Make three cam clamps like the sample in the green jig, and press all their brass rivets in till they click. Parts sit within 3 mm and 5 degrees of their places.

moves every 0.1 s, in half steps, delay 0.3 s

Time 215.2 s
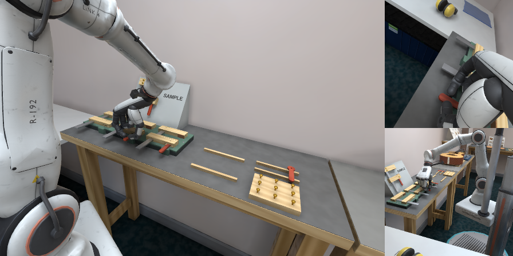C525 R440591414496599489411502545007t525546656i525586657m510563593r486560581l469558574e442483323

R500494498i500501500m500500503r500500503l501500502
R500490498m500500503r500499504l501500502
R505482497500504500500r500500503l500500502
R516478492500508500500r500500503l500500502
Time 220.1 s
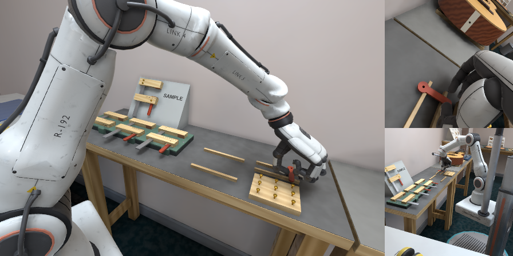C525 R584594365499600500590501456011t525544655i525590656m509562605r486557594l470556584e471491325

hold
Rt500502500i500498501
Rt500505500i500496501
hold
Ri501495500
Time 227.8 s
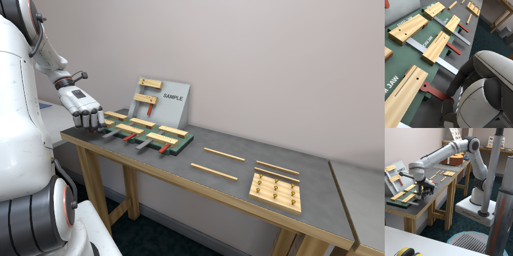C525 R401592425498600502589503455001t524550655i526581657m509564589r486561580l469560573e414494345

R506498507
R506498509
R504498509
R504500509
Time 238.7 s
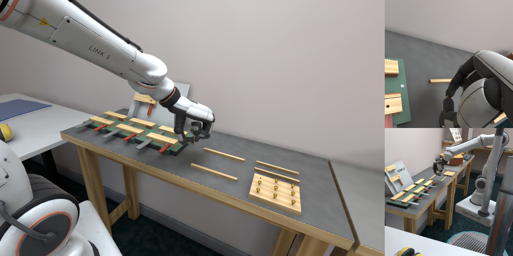C525 R501581394510599504590490542000t525554654i527579657m509564589r485561579l469559572e427482286

R411502564
R411502564
R410500562
R412500561
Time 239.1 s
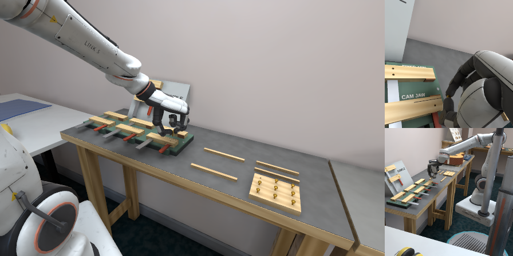C525 R484581406510599504590490542000t525554654i527579657m509564589r485561579l469559572e432481291

R412502561
R410502562
R410500562
R410500562
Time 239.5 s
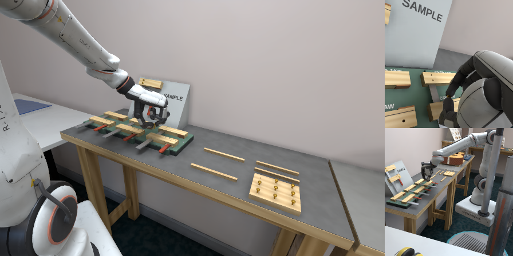C525 R465581420509599504590490542000t525554654i527579657m509564589r485561579l469559572e435480303

R414502561
R412502561
R412500561
R411500564
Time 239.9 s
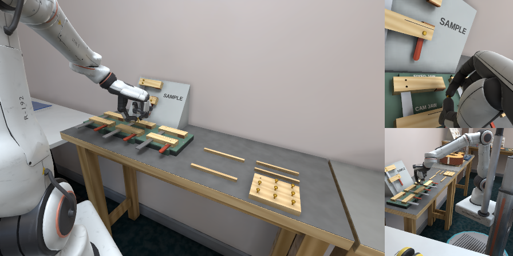C525 R442581435509600503590490542000t525554654i527579657m509564589r485561579l469559572e430483322

R417502564
R420506568
R427508570
R436510572
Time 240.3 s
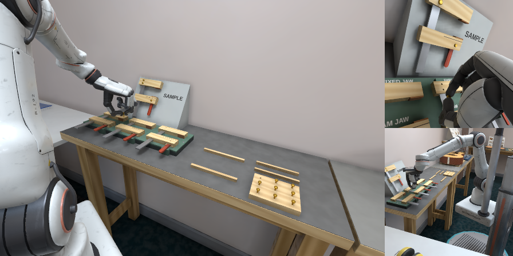C525 R425581447509600503590491542000t525554654i527579657m509564589r485561579l469559572e424487334

R450512564
R462512555
R476508537
R486502520
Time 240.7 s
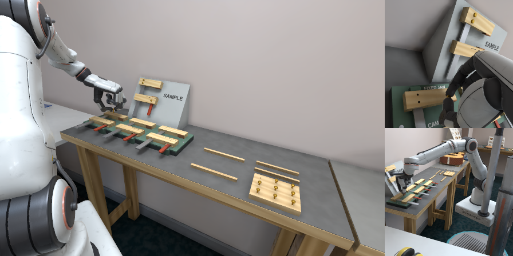C525 R409583463509600503590491542000t525554654i527579657m509564589r485561579l469559572e415496350

R494500510
R499498502t503508497
hold
hold
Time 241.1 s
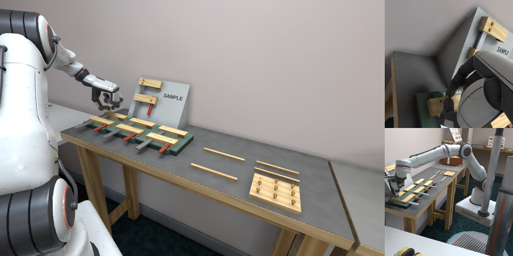C525 R402585472508600503590491542000t525554654i527579657m509564589r485561579l469559572e411504358

hold
hold
R503498497
hold
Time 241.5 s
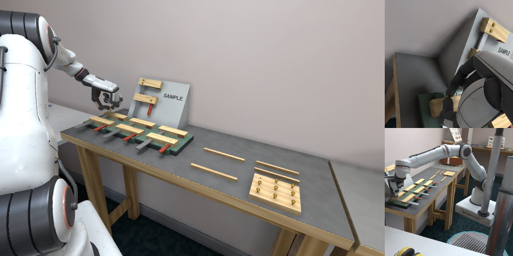C525 R402585472508600503590491542000t526554654i527579657m509564589r485561579l469559572e411504358

hold
hold
hold
R501500496
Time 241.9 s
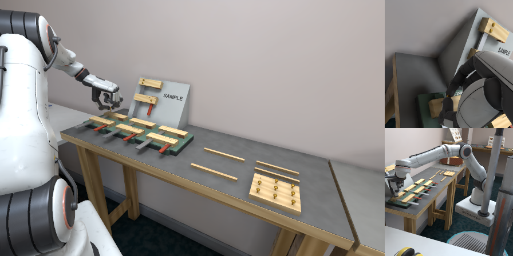C525 R402585472508600503590491542000t526554654i527579657m509564589r485561579l469559572e411504358

R503502495
R503504495
R501504496
R501502498
R501502498
R501502498
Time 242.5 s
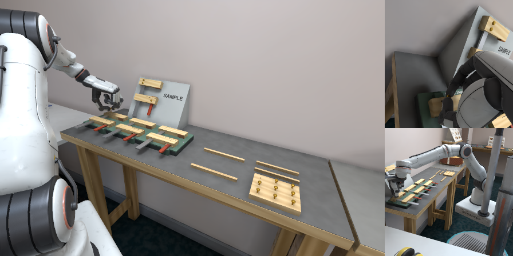C525 R403586472508600503590491542000t526554654i527579657m509564589r485561579l469559572e411503358

R500502498
hold
R501500498
R501500498
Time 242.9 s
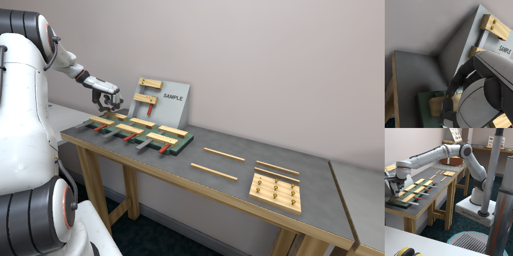C525 R403587472508600503590491542000t526554654i527579657m509564589r485561579l469559572e411503358

R501502498
hold
R501502498
R500502498
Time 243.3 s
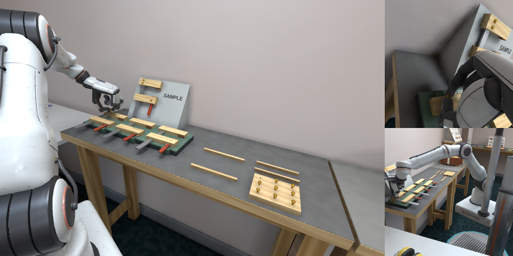C525 R403587472508600503590491542000t526554654i527579657m509564589r485561579l469559572e411503358

R500502500
hold
R501502498
hold
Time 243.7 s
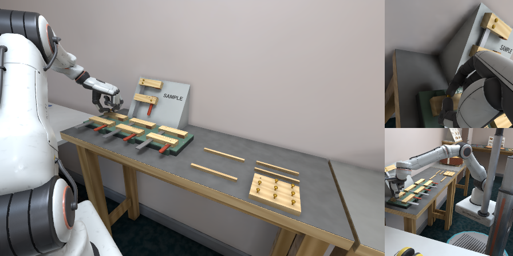C525 R403588472508600503590491542000t526554654i527579657m509564589r485561579l469559572e411503358

R501498498
hold
hold
hold
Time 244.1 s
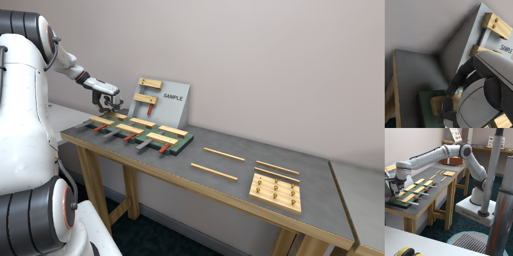C525 R403588472508600503590491542000t526554654i527579657m509564589r485561579l469559572e411504358

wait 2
Rt501507497i501493496r500501500
Rt500503499i500497499
Rt500499500i500501500r500500499l500500501
Rr500499500l500500501
Rt500498500i500502500l501500500
Rt500498500i500502500l501500500
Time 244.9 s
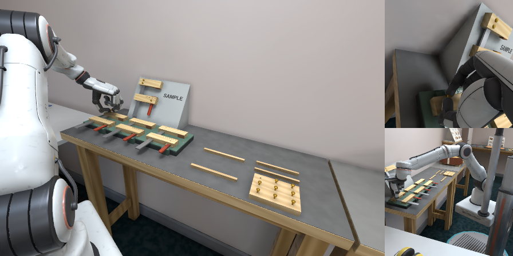C525 R403588472508600503590491542000t526553654i527579657m509564589r486561580l469559572e411504358

Rt501496500i500503500
hold
Rt500499500i500503500m500499505r500499502l501498503
Rt499500500i499502499m500499508r500499505l500499505
Rt498500500m500499508r500499505l501496506
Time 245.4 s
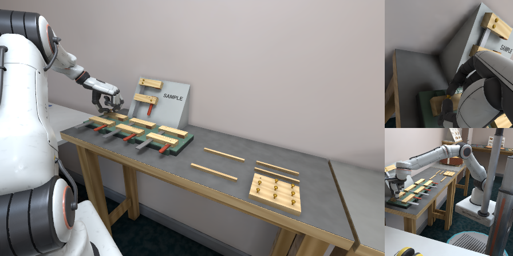C525 R403588472508600503590491542002t526549654i527583657m509564589r486560580l469559573e411504358

R501492498i499500500m500500509r500498509l501498507
R501484498m500500508l501499506
R500476498m500500503r500499506
R500476498t500501501i500499500m500500504r500500504l501500503
